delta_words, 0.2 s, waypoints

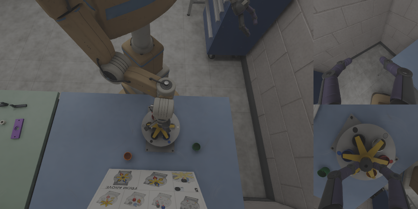R 20 727 171, -1 100 0, -58 0 81, 28, tips 0 -22 145, 0 23 146. L 439 541 584, 65 61 -45, -57 -1 -82, 69, tips 0 43 146, 0 -42 147. Base. Camera 1630, 0 94 35, 100 0 0

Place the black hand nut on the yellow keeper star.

R right 0 tipaway 0 close 14t500501500i500499500 L right 0 tipaway 0 open 1t500501500i500500500 B500500500
